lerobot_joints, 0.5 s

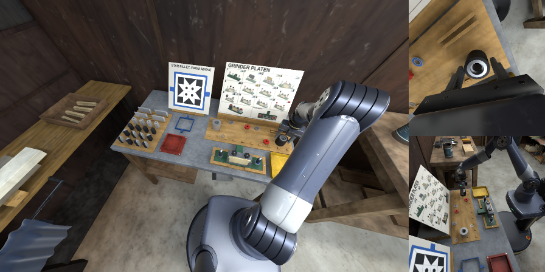R joints 20 51 74 0 55 -4, 555 -174 53, 0 1 -100, -27 -96 -1, 62. Torso joints 467. Base. Camera 13 169 703, 57 13 -81, 22 -97 0
{"j1.pos": 19.6, "j2.pos": 51.3, "j3.pos": 73.6, "j4.pos": 0.5, "j5.pos": 55.1, "j6.pos": -4.4, "grip.pos": 56, "t1.pos": 467.1, "forward.pos": 0.0, "left.pos": 0.0, "turn_left.pos": 0.0}

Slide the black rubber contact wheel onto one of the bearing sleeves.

{"j1.pos": 19.4, "j2.pos": 51.2, "j3.pos": 73.8, "j4.pos": 0.1, "j5.pos": 54.8, "j6.pos": -4.1, "grip.pos": 44, "t1.pos": 467.0, "forward.pos": 0.0, "left.pos": 0.0, "turn_left.pos": 0.0}
